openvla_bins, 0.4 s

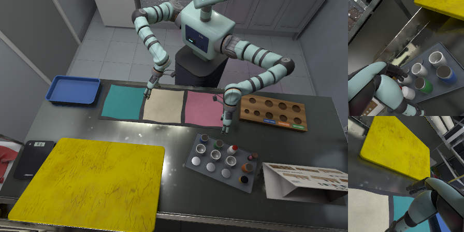R -118 -137 1024, -1 44 90, -68 65 -33, 81, tips 13 -10 103, 18 89 104, 3 90 105. L 264 54 964, -1 44 90, 3 -90 44, 68, tips 13 1 104, 18 -79 106, 4 -80 105. Base. Camera 1055, 1 -44 -90

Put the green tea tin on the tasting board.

128 128 128 128 128 128 255 128 128 128 128 128 128 128 128 128 128 155 133 129 107 85 216 128 128 128 128 128 128 128 128 128 128 128 128
